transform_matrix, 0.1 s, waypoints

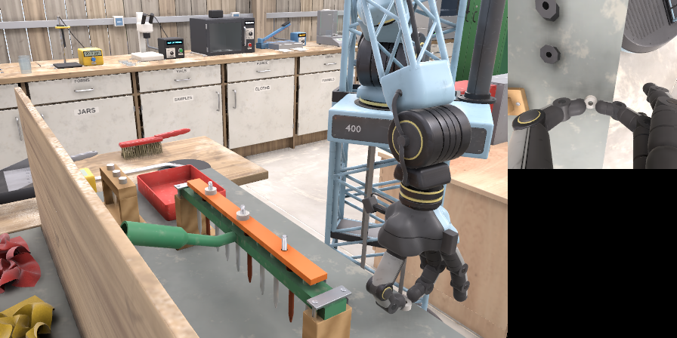R 560 122 32, 0 0 -100, -82 57 0, 14, tips 0 -22 159, 30 96 176, 0 15 161, -30 96 176. Camera 1210 144 495, -85 -38 -36, -40 92 -1
matrix: -0.568 -0.823 -0.001 0.560 -0.823 0.568 0.001 0.122 -0.001 0.001 -1.000 0.032; gripper: 0.014; thumb: 0.000 -0.022 0.159; index: 0.030 0.096 0.176; middle: 0.000 0.015 0.161; ring: -0.030 0.096 0.176

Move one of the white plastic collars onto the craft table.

matrix: -0.568 -0.823 0.004 0.561 -0.823 0.568 0.001 0.123 -0.003 -0.003 -1.000 0.010; gripper: 0.000; thumb: 0.000 -0.017 0.156; index: 0.030 0.095 0.176; middle: 0.000 0.008 0.157; ring: -0.030 0.095 0.176
